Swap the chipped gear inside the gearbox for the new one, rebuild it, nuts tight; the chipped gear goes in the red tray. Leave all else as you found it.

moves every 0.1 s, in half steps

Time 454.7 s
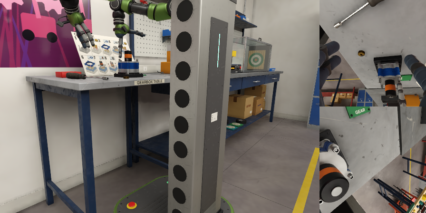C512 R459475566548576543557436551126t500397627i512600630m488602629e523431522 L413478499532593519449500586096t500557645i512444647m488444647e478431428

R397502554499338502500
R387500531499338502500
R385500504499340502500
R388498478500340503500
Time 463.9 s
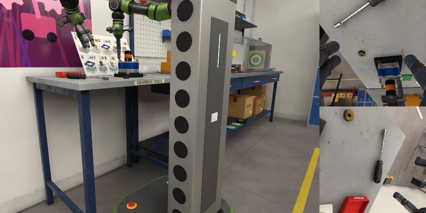C512 R438477527488579440486439422126t500397627i512600630m488602629e524431521 L414478499532593519449500586096t500557645i512444647m488444647e478431428

R401510562490662503500
R417512583492662504500
R438512599493662505500
R463510611494662508500
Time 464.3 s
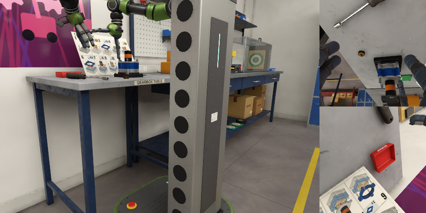C512 R421477539445579472431439462126t500396626i512600630m488602629e522430522 L413478499532593519449500586096t500557645i512444647m488444647e478431428

R489510618495662509500
R516510619495662509500t500498498
R541512613498662509500
R565510602501664508500
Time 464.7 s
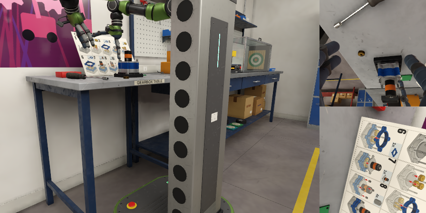C512 R421477560443579525427438530126t500396626i512600630m488602629e521430523 L413478499532593519449500586096t500557645i512444647m488444647e478431428

R586512585502664507500t500499499
R603510563505664507500
R616510540506664505500
R621510514508664503500
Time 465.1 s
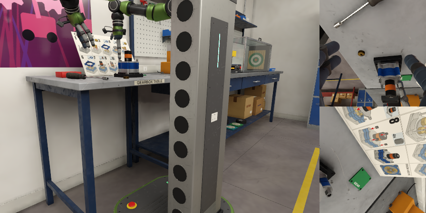C512 R436477573484579560478438575126t500396626i512600630m488602629e521430523 L414478499532593519449500586096t500557645i512444647m488444647e478431428

R621510488509664502500t500500499
R616512462507664501500t500500499
R605510438508666499500t500499499
R591510419508666496500
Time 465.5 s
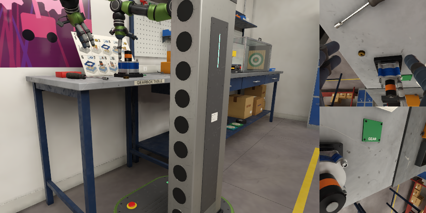C512 R455477568536579549545439565126t500399628i512600630m488602629e523431522 L414478499532593519449500586096t500557645i512444647m488444647e478431428

R571510403508666493500
R547510389506664492500
R524502402506638492500
R509488433505590491500
